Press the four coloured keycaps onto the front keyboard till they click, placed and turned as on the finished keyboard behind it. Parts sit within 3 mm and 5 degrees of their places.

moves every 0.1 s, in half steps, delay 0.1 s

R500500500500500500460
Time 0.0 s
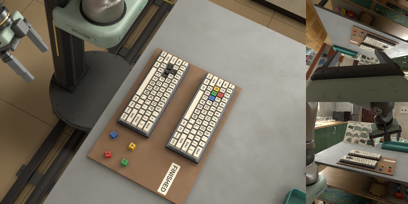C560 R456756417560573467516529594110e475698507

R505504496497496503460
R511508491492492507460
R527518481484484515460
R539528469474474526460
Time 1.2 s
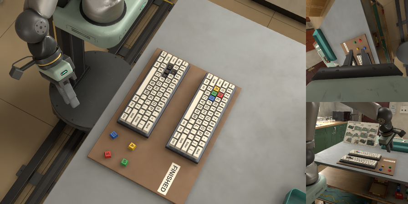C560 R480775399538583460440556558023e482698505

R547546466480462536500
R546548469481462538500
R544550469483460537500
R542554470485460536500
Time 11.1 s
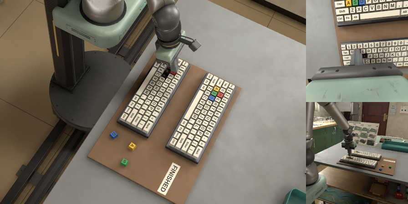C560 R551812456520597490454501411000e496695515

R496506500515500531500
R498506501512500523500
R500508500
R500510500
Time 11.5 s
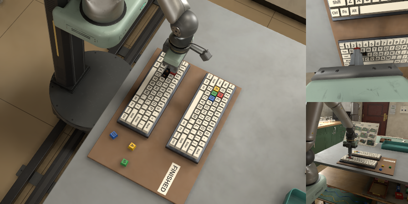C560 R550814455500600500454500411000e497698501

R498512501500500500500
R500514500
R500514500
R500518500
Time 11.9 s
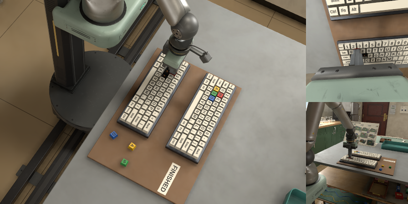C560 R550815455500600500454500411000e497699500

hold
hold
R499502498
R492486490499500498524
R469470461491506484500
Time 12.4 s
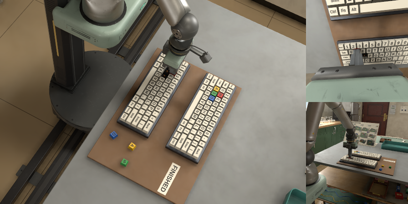C560 R550815455500600500454500411000e497699500

R447464433483512468500
R435474419479516463500
R432486413477516464500
R430492412476514469500
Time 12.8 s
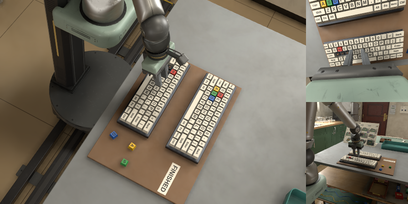C560 R539809440522597487446501416024e493696510

R428496413479514474500e458506476
R431500414486516482500
R430502412492516490500
R432506413495516498500
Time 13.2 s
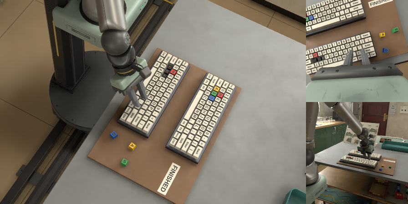C560 R523808420536589471436501423024e484697505

R433512415497516499500
R445516427500512500500
R457516446500510500500
R475514469498508501500
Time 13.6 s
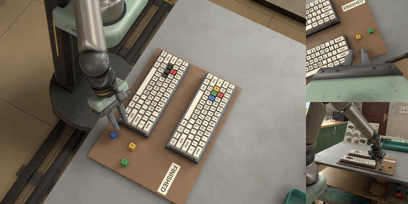C560 R509811403534588467429501430024e476702493

R490514485
R498508494
hold
hold
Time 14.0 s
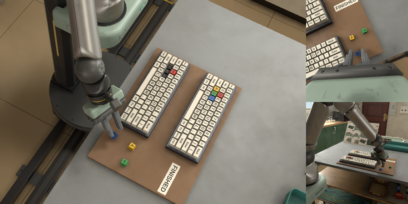C560 R507813400533588465427500432024e474704489

hold
hold
R500512500
R499524498
R499526498
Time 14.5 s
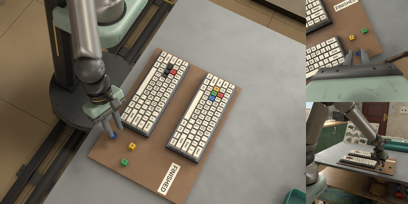C560 R507814400532588465427500432024e474705488

R500522500
R500516500500502500500
R500510500
hold
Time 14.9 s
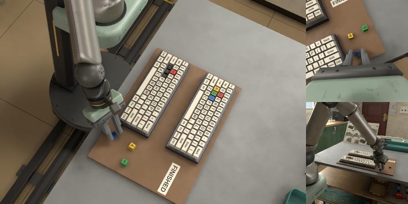C560 R507819399532588465426500432024e473707485

hold
hold
R501500502500500500487
hold
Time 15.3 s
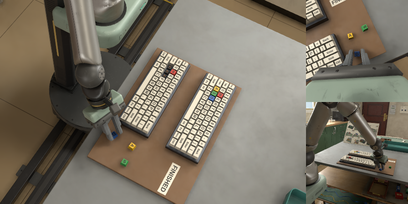C560 R507819399532588465426500432022e473707485

hold
hold
R500500500500500500496
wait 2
R500486500
R504468505500498500500
R519452527500492500500
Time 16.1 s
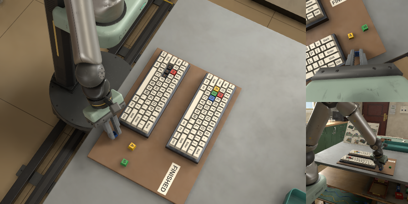C560 R507818400532588465426500432014e473706486

R538446551500486500500
R553456571500484500500
R561476581502484499500
R564488584502484499500
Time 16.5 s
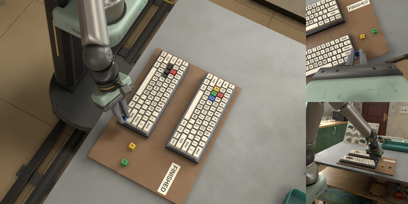C560 R514808410535588468433500426014e479700498

R564492584500484500500
R565496586500484500500
R563498587502486499500
R562502585502486499500
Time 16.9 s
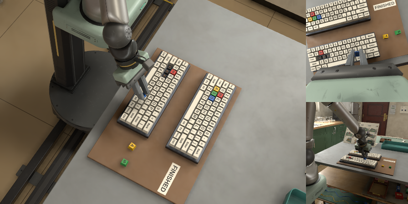C560 R529806429538588472442500419014e488696512

R562506583500484500500
R554510571500486500500
R541514554502490499500e525500529
R524514531502494499500e510500509
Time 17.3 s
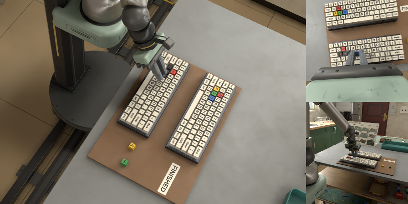C560 R542807447541588476451499413014e498695525

R510512513500496500500
hold
R500502500
hold
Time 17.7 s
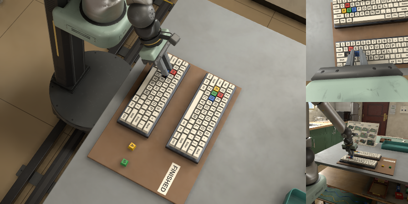C560 R545810452542588478454500411014e499695526

hold
R500500500
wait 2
R500508500
R502516499499500498500
R501516497
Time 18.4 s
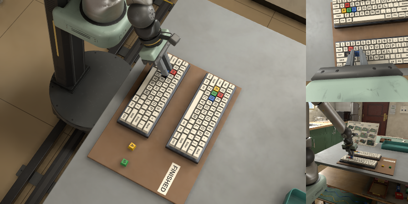C560 R545810452542588478454500411014e498695525

R499514498
R500512500
R500508500
R500504500
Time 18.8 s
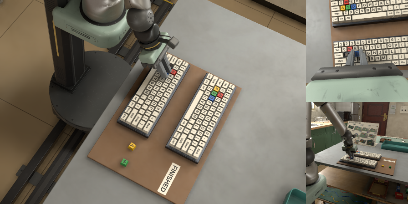C560 R545814451543588478454500411014e495695520

hold
hold
R500500500500500500510
R500500500500500500505
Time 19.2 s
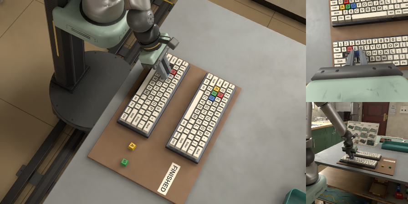C560 R545814451543588478454500411014e495695519

hold
hold
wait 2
R501496502505500507500
R499492503508500514481
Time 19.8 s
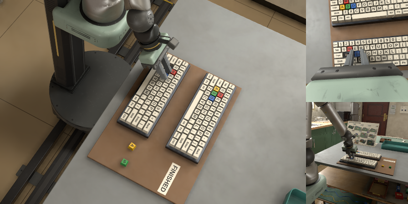C560 R545814451543588478454500411019e495695519

R499492503511500522500
R497494503515500526500
R494498502517500532500
R492502501519500536500
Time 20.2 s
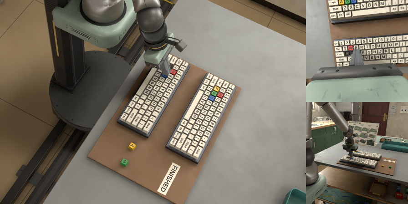C560 R545812452526596488454501411000e494695515

R494504500516500534500
R496506500514500529500
R496506501510500520500
R497508499504502509500
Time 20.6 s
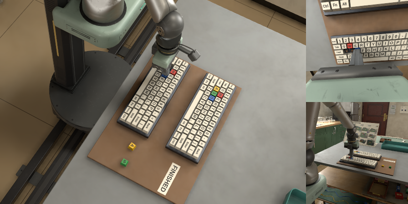C560 R544813452504600498454500411000e492697504

R500510500
R500514500500500500500
R500514500
R500516500
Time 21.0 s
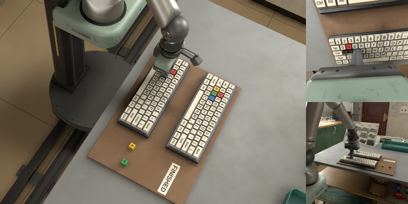C560 R543815452500600500454500411000e493699500

R500518500
hold
hold
R499502496
R494484485499500498524
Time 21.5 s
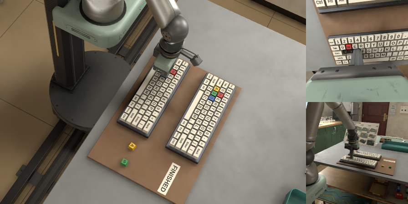C560 R543815452500600500454500411000e493699499

R479470448491500482500e477494522
R466466410481500464500
R455474389479500459500
R456486386480498461500
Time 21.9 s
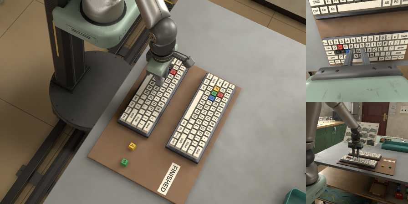C560 R539810441514599493454500411024e488698503

R455494384479500465500
R455496384482500471500e405540435
R456498386487500479500
R455502384493500488500
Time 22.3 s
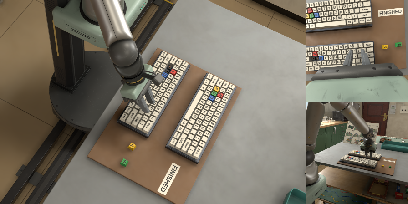C560 R530808416539590480454500411024e471704492

R459508387
R458512390
R464514407500500500500
R473518429
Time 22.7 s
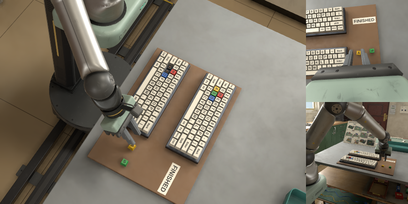C560 R520809390544587478455500411024e461716476

R485516457
R494512479
R498508494
hold
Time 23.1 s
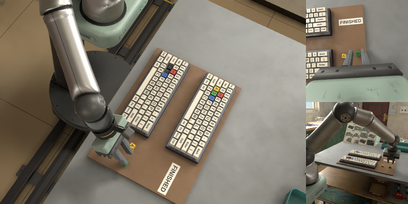C560 R516813379544587478455501411024e460723468

hold
hold
hold
R502510499
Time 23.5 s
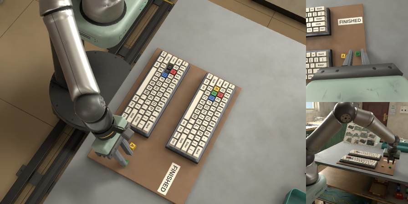C560 R516813379544587478455500411024e460723468

R502522499
R502526499500502500500
R500522500
R500516500
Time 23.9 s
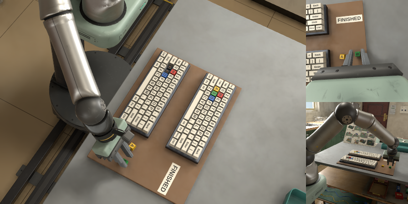C560 R516818379544587477454500411024e460724466

R500510500
R500504500
hold
hold
R500500500500500500487
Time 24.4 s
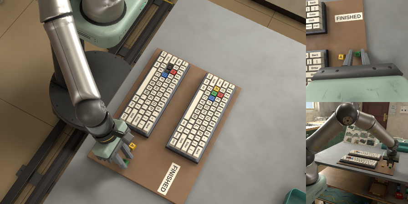C560 R516819379544587477454500411024e459725465

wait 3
R500500500500500500496
hold
hold
R501484502500502500500
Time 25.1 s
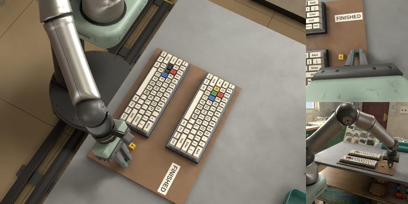C560 R516819379544587477454500411014e459725465

R503466507500508500500
R514452535500528500500
R529448566500548500500
R539458590500558500500
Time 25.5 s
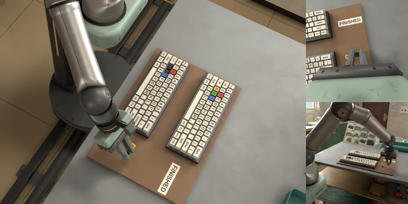C560 R518811384540587471441500420014e463718472

R537478597501558502500
R535490592501552502500
R533494582500546500500
R528494575502542499500e560476573
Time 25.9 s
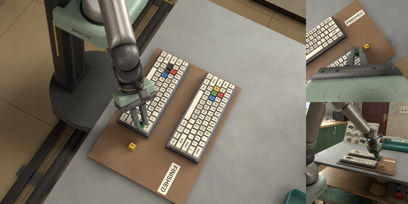C560 R526807405524587456413499451014e484701494

R526496569502540499500e543484563
R524498564502538499500
R527498567502538499500
R528500570500540500500
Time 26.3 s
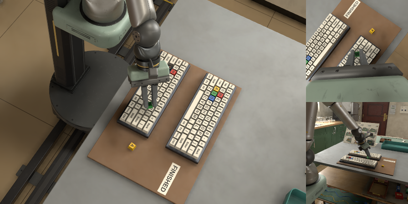C560 R532806420511587452402500479014e495696509

R529502572500542500500
R530502579500546500500
R535504592502554499500
R536508595502556499500
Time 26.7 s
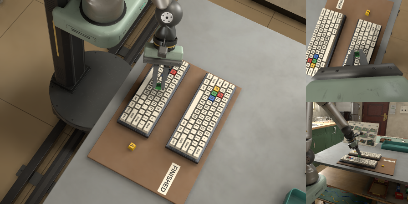C560 R539806441491587451402500518014e498695519

R533512582500548500500
R525514561500536500500
R514514535502522499500
R504512516502512499500
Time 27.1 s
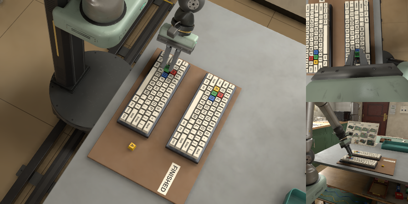C560 R544808454479587455410500543014e502696518

hold
hold
R500502500
hold
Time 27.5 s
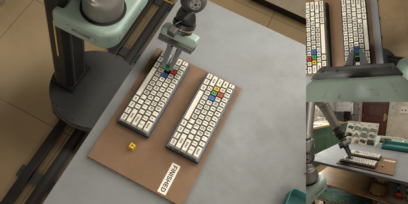C560 R545809455477587456411500546014e503696516

hold
hold
R502508499
R502516499
R499518498
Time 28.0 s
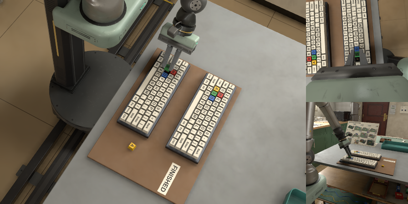C560 R545810455477587456411500546014e503696515

R499514498
R500512500
R500508500
R500504500
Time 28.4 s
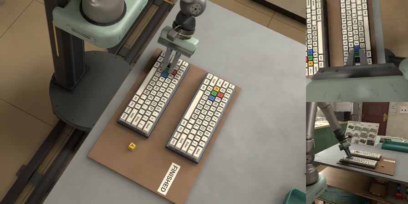C560 R545814455477587456411500546014e505697513

hold
hold
hold
R500500500500500500510
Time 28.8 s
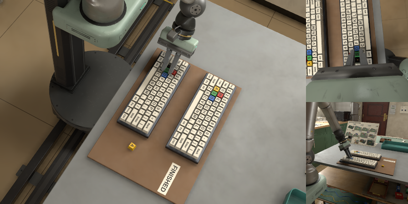C560 R545814455477587456411500546014e505697512

R500500500500500500505
hold
hold
hold
